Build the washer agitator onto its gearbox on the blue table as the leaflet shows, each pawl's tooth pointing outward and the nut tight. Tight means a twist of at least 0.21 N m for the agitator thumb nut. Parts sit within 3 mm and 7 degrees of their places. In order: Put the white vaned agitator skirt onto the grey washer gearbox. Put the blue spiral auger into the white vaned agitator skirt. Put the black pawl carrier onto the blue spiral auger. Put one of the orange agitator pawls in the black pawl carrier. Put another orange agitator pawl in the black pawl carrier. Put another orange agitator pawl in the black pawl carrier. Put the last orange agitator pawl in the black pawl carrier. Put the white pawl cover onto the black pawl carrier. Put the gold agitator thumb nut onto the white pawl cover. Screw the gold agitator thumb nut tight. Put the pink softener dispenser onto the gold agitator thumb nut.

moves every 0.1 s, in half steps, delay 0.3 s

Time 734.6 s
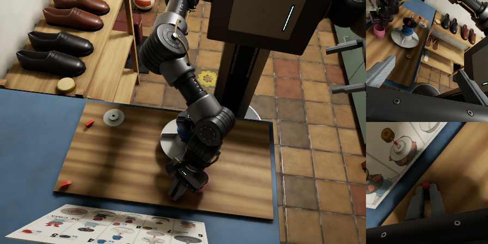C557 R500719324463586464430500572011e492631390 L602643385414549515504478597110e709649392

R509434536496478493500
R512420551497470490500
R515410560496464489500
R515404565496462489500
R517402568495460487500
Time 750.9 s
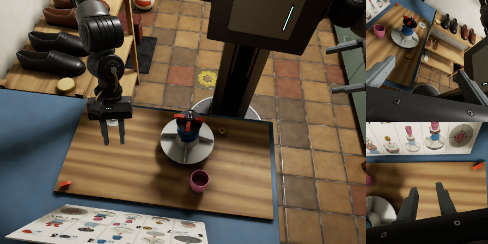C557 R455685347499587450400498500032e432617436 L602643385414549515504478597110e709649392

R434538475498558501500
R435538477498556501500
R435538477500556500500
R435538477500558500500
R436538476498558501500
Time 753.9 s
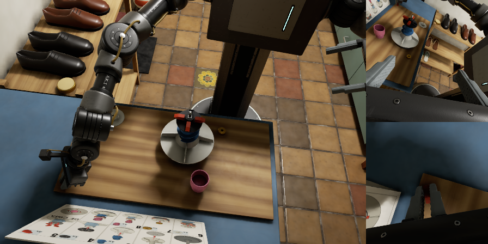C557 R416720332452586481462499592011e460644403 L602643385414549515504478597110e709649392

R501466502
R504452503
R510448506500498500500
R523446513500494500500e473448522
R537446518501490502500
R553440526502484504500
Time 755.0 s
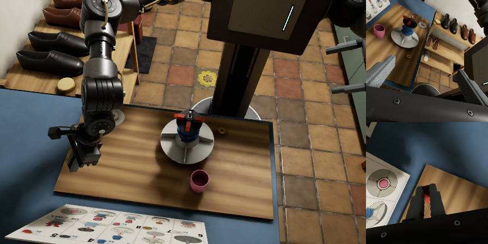C557 R430696339453584474449498586011e450622413 L602643385414549515504478597110e709649392

R577420536506478503500e524408528
R575420537505478504500e529410528
R577418536504478503500e532412530
R574420535504480503500e536416533
R574420535505478504500e544416535
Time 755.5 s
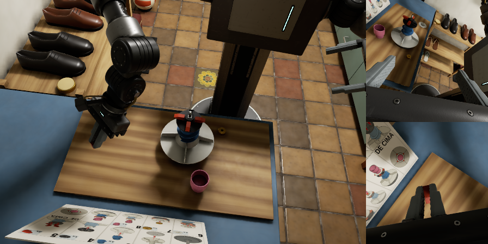C557 R449676348455583468433492574011e453600420 L602643385414549515504478597110e709649392

R576420534505478504500e546418538
R578420535506478503500e544428538
R579422536504478503500e545430541
R586434540505476504500e551432543
R592454543505472504500e549446535
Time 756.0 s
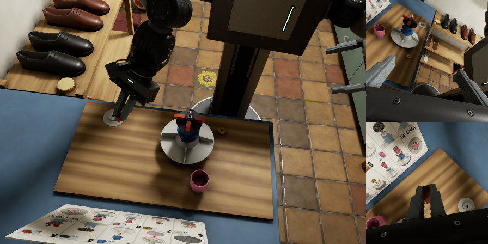C557 R468656357459583462421488560011e463579430 L602643385414549515504478597110e709649392

R597492543505472504500e538468516
R594528542505472504500e534484495
R586560537506474503500e534498475
R580574534506476503500e536510462
R576580534505478504500e544516451
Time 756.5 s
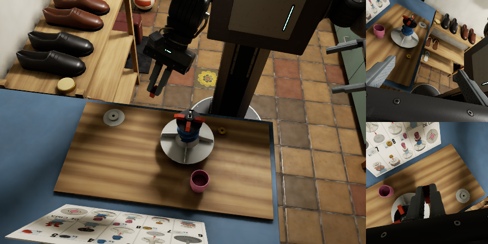C557 R491649368464582456410482540011e474568436 L603643385414549515504478597110e709649392

R571578534504478503500e550516450
R559568529504482503500e547516453
R544556522503486501500e541518462
R527550512503490501500
R516548507
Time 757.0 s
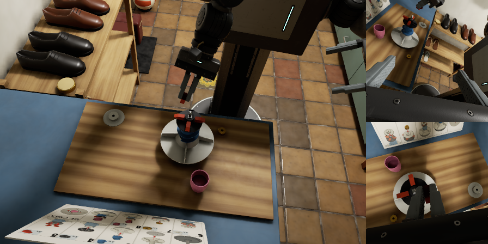C557 R509667376470583453405478521011e485571425 L603643385414549515504478597110e709649392

R506544503500498500500
R503536501
R500522500
hold
hold
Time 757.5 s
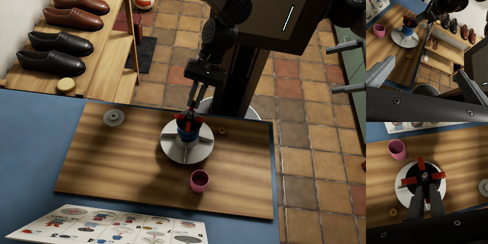C557 R513679377472583452404477517011e491577416 L602643385414549515504478597110e709649392

hold
R500504500
R500508500
R498510501500502500500
R500506500
R503504496500502500500
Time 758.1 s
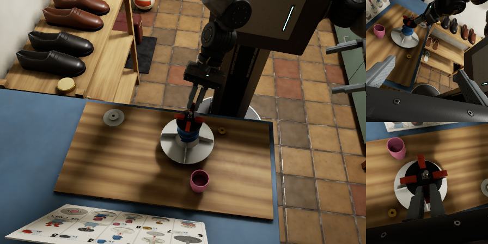C557 R513680378472583452404477517011e492578415 L602643385414549515504478597110e709649392

R503502494500504500500
R502504495498504496500
R499504498497500490500
R496506502496496480500
R495506503496492472500
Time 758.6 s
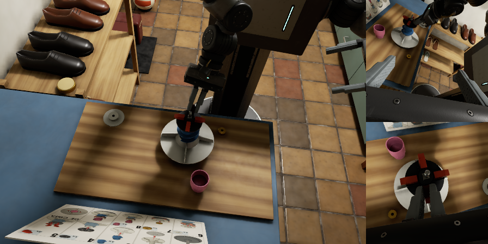C557 R513682377471583453404478519011e493579413 L602643385414549515504478597110e709649392

R492506502496490472500
R494504501496490477500
R496504502498492488500
hold
R501502502
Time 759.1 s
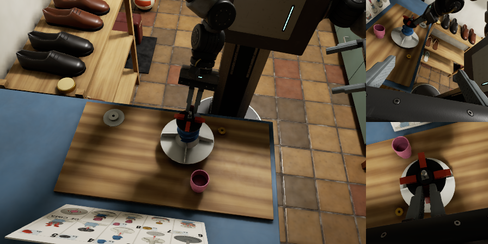C557 R512683377489585449401496515011e472584418 L602643385414549515504478597110e709649392

hold
hold
R498502501500502500510
hold
hold
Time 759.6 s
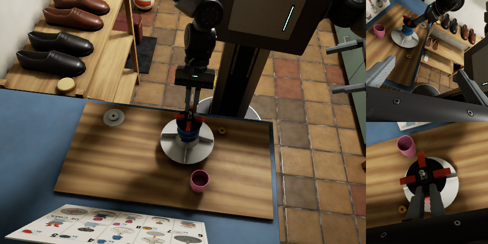C557 R512683377493585448401500512011e470585419 L603643385414549515504478597110e709649392

hold
R499500498
hold
hold
hold
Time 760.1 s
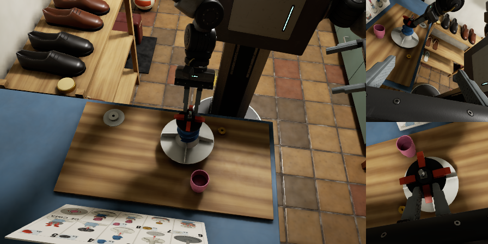C557 R512683377493585448401500513021e470585418 L602643385414549515504478597110e709649392

R500482500e497482515
R496466502502500499510e491474530
R479458507e470474546
R456464515502504499529
R423472522502508499500
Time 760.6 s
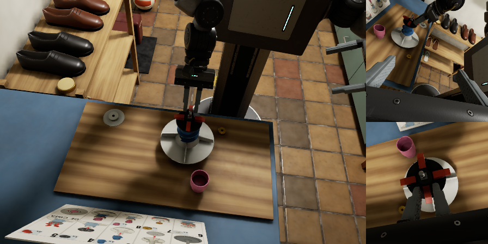C557 R512680377493585448401500513021e470583421 L602643385414549515504478597110e709649392

R401482527504510500521
R389506531504512500500
R388532532504512500500e408550564
R396554530504512498500e412574551
R403566526504512500500e412592544
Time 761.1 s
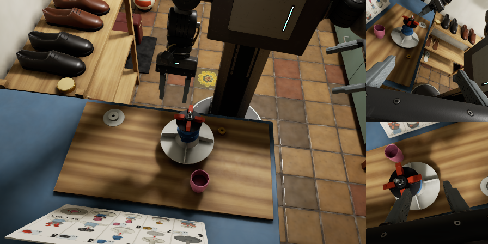C557 R493675383490587451402500519058e451585437 L602643385414549515504478597110e709649392

R407572526504512500500
R407574526503512501500
R407574526502512499500
R408574528504512500500e444598565
R414570527504512500500
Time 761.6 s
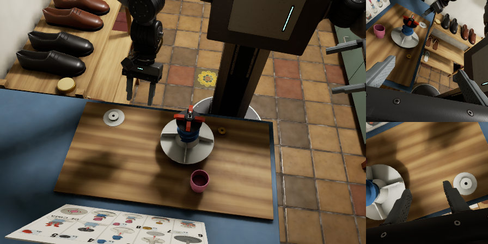C557 R468691389487588455404500529058e430606450 L602643385414549515504478597110e709649392

R423564522503510501500e466580559
R443556517500508500500e479562546
R465546510500506500500e488542527
R484540504e494532510
R496536500e496528502
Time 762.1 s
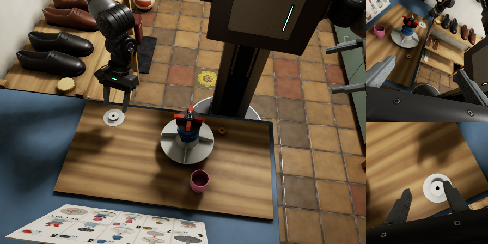C557 R447708395483590459407500537058e419627466 L602643385414549515504478597110e709649392

R501524502e498518501
R500508500500500500500e499510498
hold
hold
hold
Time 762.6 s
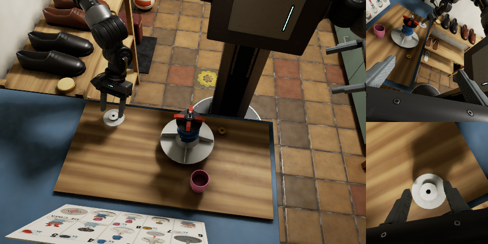C557 R445716396483590459408500539058e418633467 L602643385414549515504478597110e709649392

R502512499
R500526500
R498532501
R498528501
R501518502
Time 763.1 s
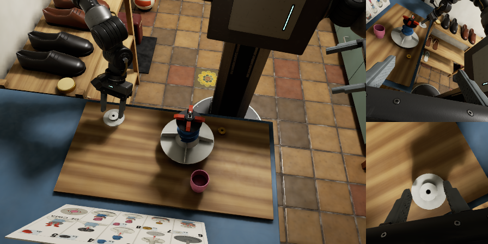C557 R445718396483590459408500539058e418634466 L602643385414549515504478597110e709649392

hold
hold
R500500500500500500460
R500500500500500500460
R500500500500500500460
R500500500500500500460
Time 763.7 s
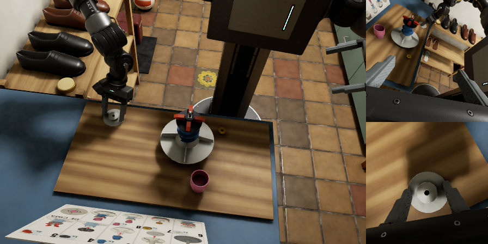C557 R445722396483590459408500539058e418636466 L602643385414549515504478597110e709649392

R500500500500500500460
hold
hold
hold
R500484500
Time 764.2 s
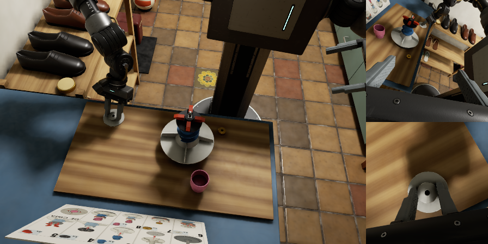C557 R445722396483590459408500539034e418636466 L602643385414549515504478597110e709649392

R500466500
R505452497
R513448495
R528446489500498500500e509464475
R543446483500496500500e515456457
R560438476500494500500e525446438
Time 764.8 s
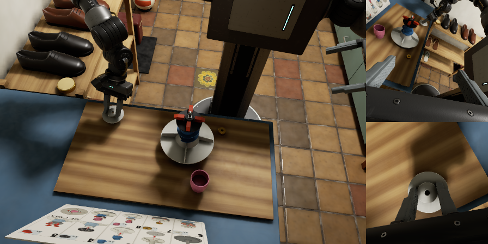C557 R446714396483590459408500539034e418633466 L602643385414549515504478597110e709649392

R571428472500494500500e534434429
R578422468500492500500e542426427
R581420469502492499500e554408432
R581420469502492499500e560404439
R580420467500494500500e564408447
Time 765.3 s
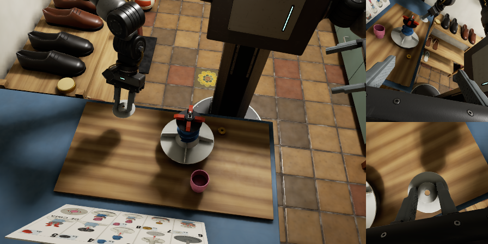C557 R461697390485589458406500534034e425618452 L602643385414549515504478597110e709649392

R581422469500494500500e572406456
R582424466500492500500e574410464
R586430466500492500500e574426464
R590440464500492500500e575442459
R597458460500492500500e580454451
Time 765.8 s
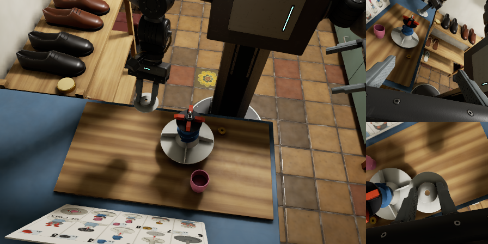C557 R482677382487590457404500528034e442594439 L602643385414549515504478597110e709649392

R599476459500492500500e582466446
R590492464
R571502472499496498500
R541518484
R516526496
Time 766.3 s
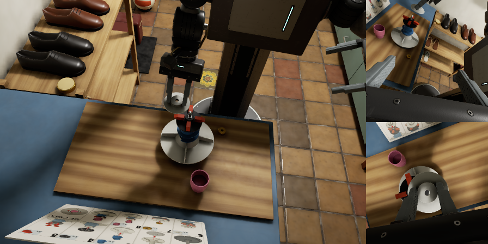C557 R506668372489590457403499523034e462583427 L603643385414549515504478597110e709649392

R502520499
hold
hold
hold
hold
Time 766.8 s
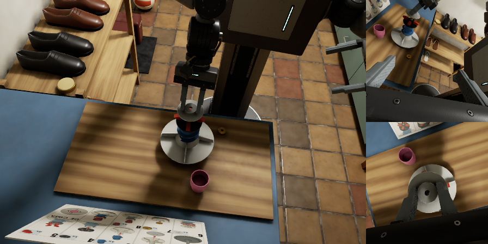C557 R511672370491590457402500522034e466585421 L602643385414549515504478597110e709649392

R498500501
R498504501
R501508502
R501510502
R500510500
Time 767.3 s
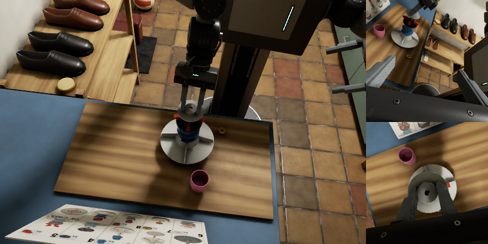C557 R511672370491590457402500522034e466585421 L602643385414549515504478597110e709649392

R500512500
R500512500
R501512502
R500510500
R500510500
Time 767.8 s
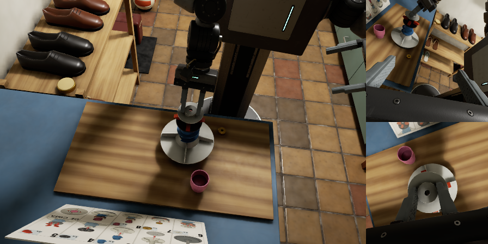C557 R511675370491590457402500522034e466587420 L602643385414549515504478597110e709649392

R498510501
R499510503
R500512500
R500512500
R500510500
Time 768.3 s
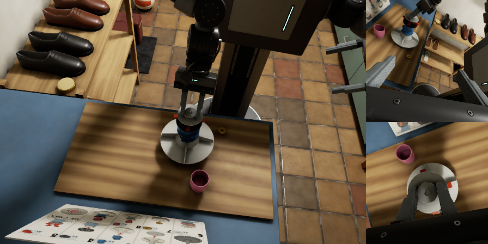C557 R511678370491590457402500522034e466589418 L602643385414549515504478597110e709649392

hold
hold
hold
R500500500500500500514
hold
hold
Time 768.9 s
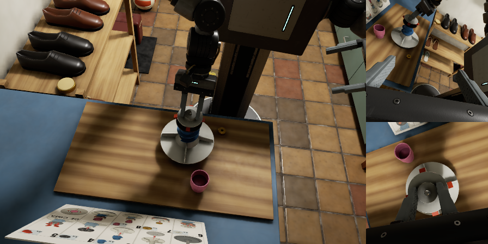C557 R511679370491590457402500522034e467590417 L602643385414549515504478597110e709649392

hold
hold
hold
R500484500500498500500
R503466501503494501500e500476521
R515458506506480503500
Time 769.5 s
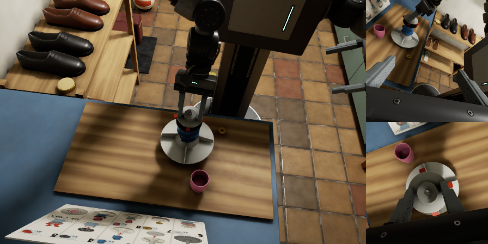C557 R511679370491590457402500522048e467590417 L602643385414549515504478597110e709649392

R527462512510464506500
R536470516514452508500
R540480515515446510500
R541492516515444510500
R542502518516444509500e514496492
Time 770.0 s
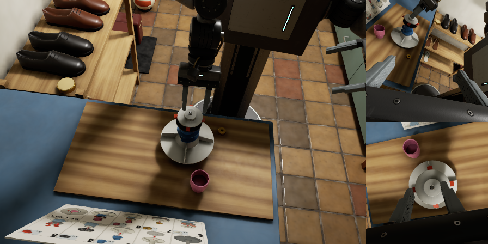C557 R516671372496592461400496499048e466585422 L602643385414549515504478597110e709649392

R540508519516444509500
R540512519515444510497
R540518519515444510497
R540520519516444509500
R540524519516444509500
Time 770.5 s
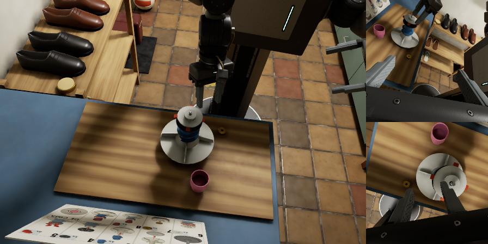C557 R526671376504596474413490451048e471584419 L602643385414549515504478597110e709649392

R540528519516444509500
R538536520515444510500e547508470
R536546519515446510500e552514467
R533560518514450508500e551528460
R528574514513458507500e547540456
